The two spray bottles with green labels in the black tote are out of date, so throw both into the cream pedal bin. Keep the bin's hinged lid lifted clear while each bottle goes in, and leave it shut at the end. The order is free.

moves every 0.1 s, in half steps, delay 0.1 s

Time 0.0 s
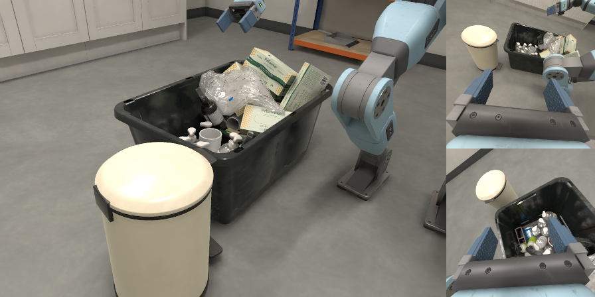C532 R508560516445558440438519576094e630518567 L611540392426540554558497582094e727533423

hold
R500504500 L500504500
R500516500e500516500 L500516500e500516500
R500532500e500534500 L500532500e500534500
R500546500e500544500 L500546500e500542500
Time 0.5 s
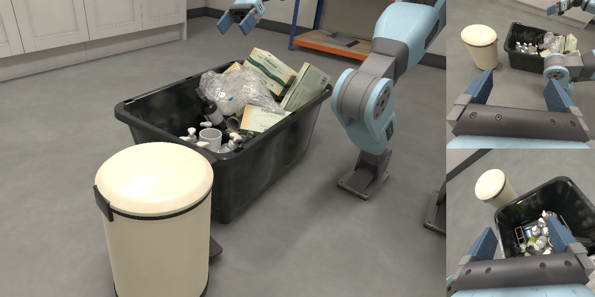C532 R508563516445558440438519576094e630520567 L611543392426540554558497581094e727534423

R500550500e499542498 L500550500e501542502
R500546500e499542498 L500548500e501540502
R500542500e500540500 L500542500e500540500
R500540500e500540500 L500540500e500540500
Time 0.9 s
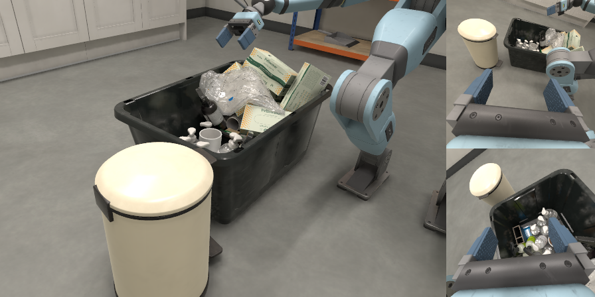C532 R508573516445558440438519576094e630529566 L611553392426540554558497581094e727543423

R500538500e500540500 L500538500e500540500
R500538500e500540500 L500538500e500540500
R500532500e501540502 L500532500e500540500
R500520500e500532503 L500520500e499534498
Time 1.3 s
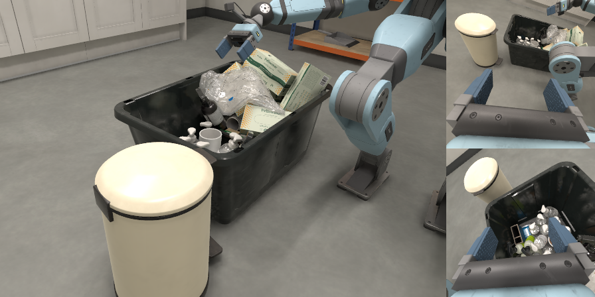C532 R508582516445558440438519576094e630538566 L611562392426540554558497582094e727552423

hold
hold
hold
hold
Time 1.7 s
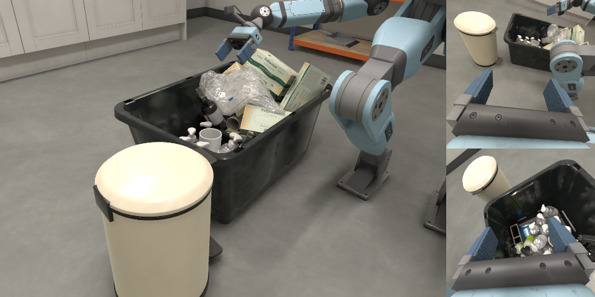C532 R508583516445558440438519576094e630542567 L611563392426540554558497582094e727557423

hold
Le511498484
Le530492454
Le543484432
Le545480423
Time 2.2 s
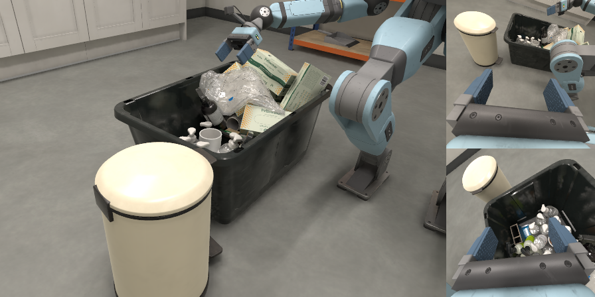C532 R508584516445558440438519576094e630542567 L611564392426540554558497582094e730556418

Le539476422
Le535472423
Le530470424
L500500500e526468425
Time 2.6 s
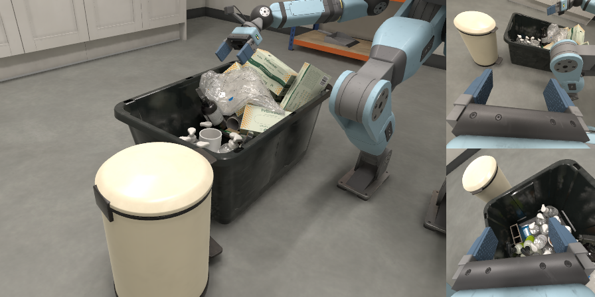C532 R508584516445558440438519576094e630542567 L611563392426540554558497582094e739550401

Le518472441
L502500499
hold
hold
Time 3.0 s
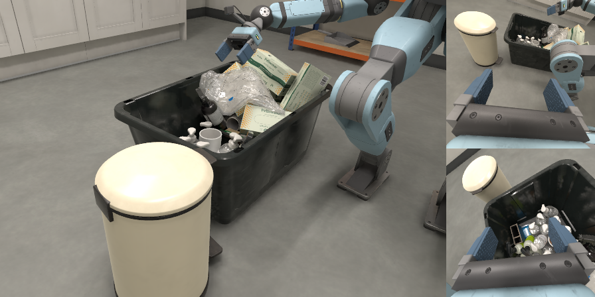C532 R508584516445558440438519576094e630542567 L611563392426540554558497582094e743545389

hold
R500504500 L500504500
R500518500e500518500 L500518500e499518498
R500534500e500536500 L500534500e500536497
R500544500e500544500 L500544500e500544500
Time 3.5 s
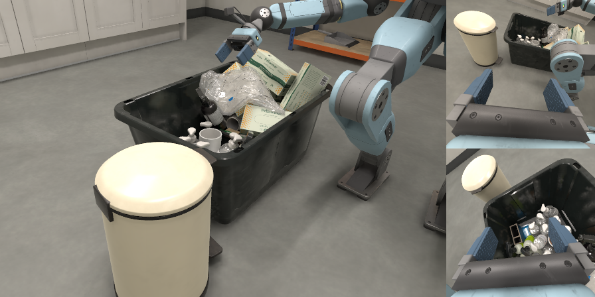C532 R508585516445558440438519576094e630543567 L611565392426540554558497582094e743547389

R500544500e499542498 L500544500e498542501
R500540500e500540500 L500540500e500540500
R500526500e501532502 L500528500e500532497
hold
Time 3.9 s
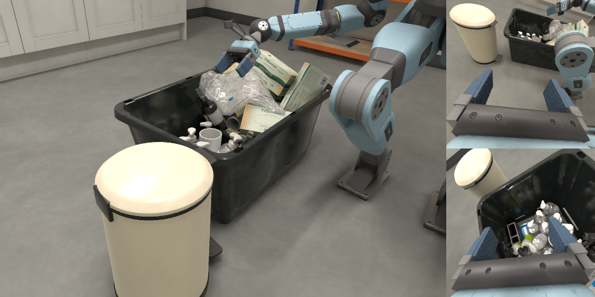C532 R508595516445558440438519576094e630553567 L611575392426540554558497582094e743556390

hold
hold
hold
hold
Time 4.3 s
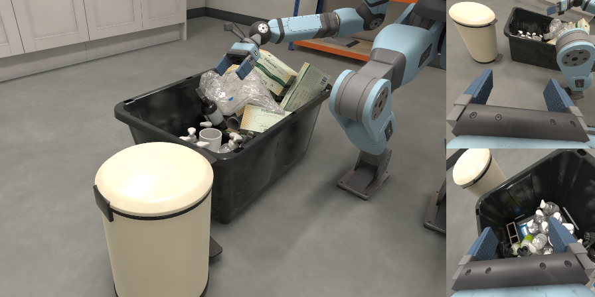C532 R508596516445558440438519576094e630555567 L611576392426540554558497582094e743558389

R498502491506498501497
R500504480511496502490
R504506462518494504500e490508490
R505510444526488505492e476504505
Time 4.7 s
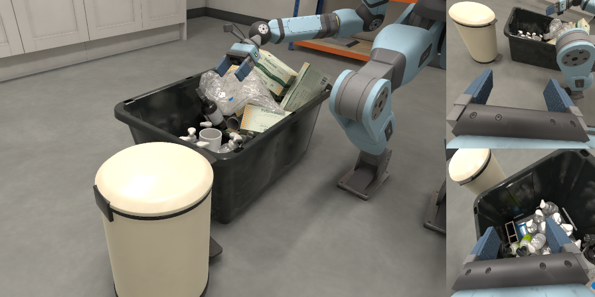C532 R508597513445561443436514576084e629555566 L611576392426540554558497582094e743558389

R506510425535482506500e455504514
R508512411540476510493e445510504
R506514402541470514500e438516495
R504514399538464516492e440520481
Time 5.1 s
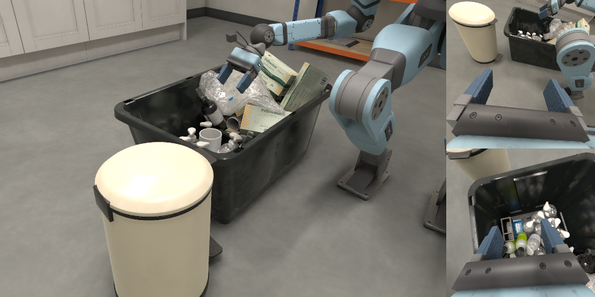C532 R509599495449572453425489565069e621557567 L611576392426540554558497582094e743558389

R502512398534462522500e441520472
R504510396531462527492e438516475
R502512398529462531500e441516472
R500512397528462534497e441514465
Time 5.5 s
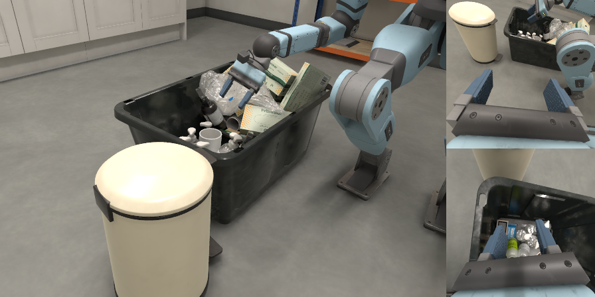C532 R510602472448574458415461535053e607561562 L611576392426540554558497582094e743558389

R497512397528462537500e441514459
R492514400528462539500e442512456
R490516404523464540500e451512452
R486516410519466541500e460510450
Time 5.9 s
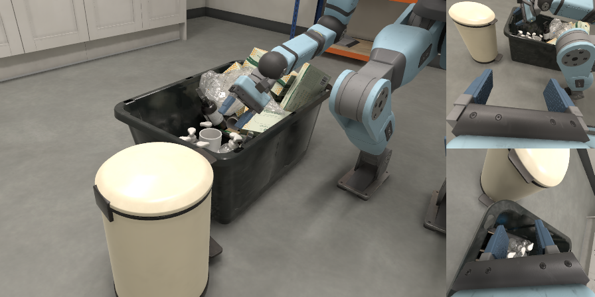C532 R508605449440567457426433500050e594565552 L611576392426540554558497582094e743558389

R483516418515468539500
R480516427512470536500
R480516445509474531500e475504464
R481514459504480525500e472500476
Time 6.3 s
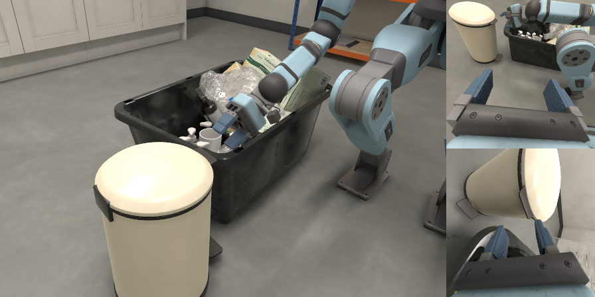C532 R503609431433552448454415474050e585567539 L611576392426540554558497582094e743558389

R485510474502488516500e481500485
R492506486502494509500e492502489
R495502494501498504500
hold
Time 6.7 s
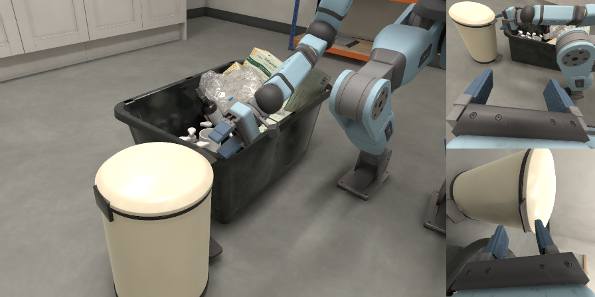C532 R501611427432547445463412470050e582567537 L611576392426540554558497582094e743558389

hold
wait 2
R493502498
R487504493
R479508483
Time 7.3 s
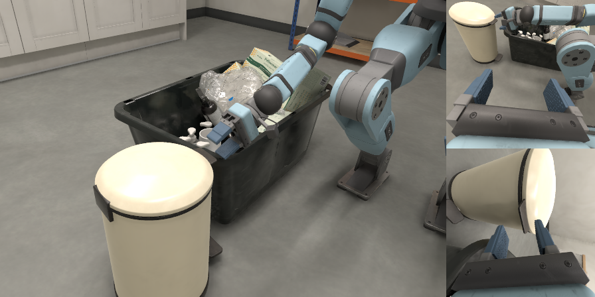C532 R500611426431547445463412470050e582567535 L611576392426540554558497582094e743558389

R475508477
R472508476
R470506477e474496472
R475502481e476496478
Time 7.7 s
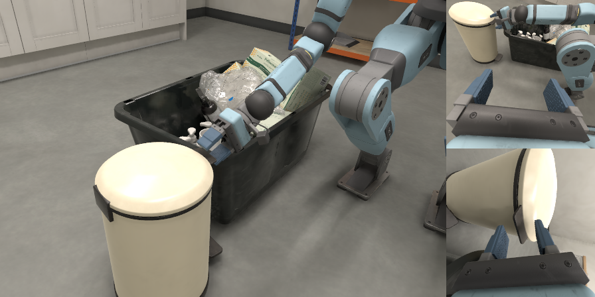C532 R493613421431547445463412470050e577567528 L611576392426540554558497582094e743558389

R481496485e482496486
R489488488e484496495
R492476493e482494506
R495460496e475490517
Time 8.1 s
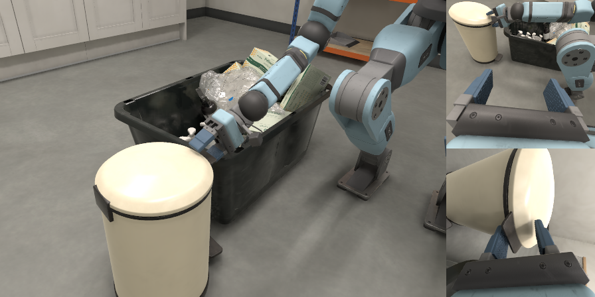C532 R491611418431547445463412470050e574566526 L611576392426540554558497582094e743558389

R495444496500500497497e467488520
R491428492502500496500e458484517
R485420487504500495496
R478414481505500496500
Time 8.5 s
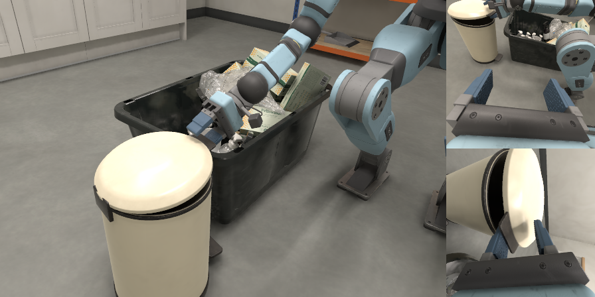C532 R489598417432550445461413469046e567564530 L611576392426540554558497582094e743558389

R472412476505500496500e443476491
R465412471504500495500e438472482
R459418466504500495497e441472469
R452424461504500495500e443472458
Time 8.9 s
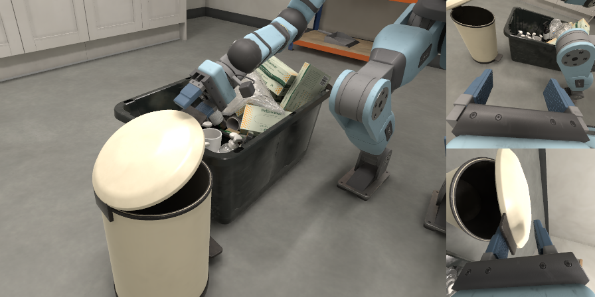C532 R482580412434554447458416466044e555558529 L611576392426540554558497582094e743558389

R447430457504500495500e445470451
R444436452504500495500e449466443
R441444449504500495500e451464436
R437454447504500495500
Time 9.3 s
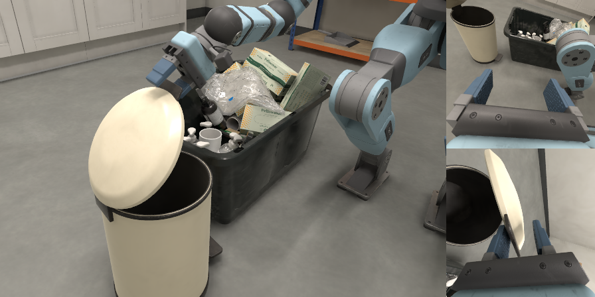C532 R471565402437558449455419464044e543552518 L611576392426540554558497582094e743558389

R434460447504500495497
R432466444504500495500
R432474444505500496500e465448421
R436484446505500496500e469446426
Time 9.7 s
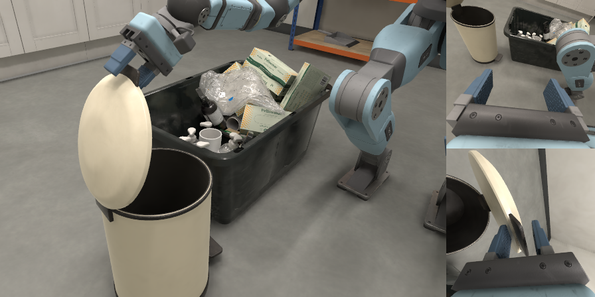C532 R456556390439562451451422461041e534543501 L611576392426540554558497582094e743558389

R440488451504500495500
R452494461
R465498471502500499500
R478500481502500499500
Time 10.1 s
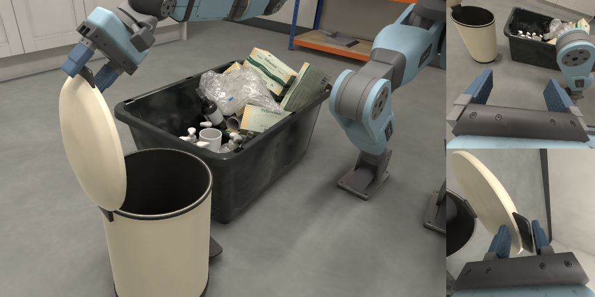C532 R443554379441566452449424459041e527530483 L611576392426540554558497582094e743558389

R486500488
hold
hold
R500502500
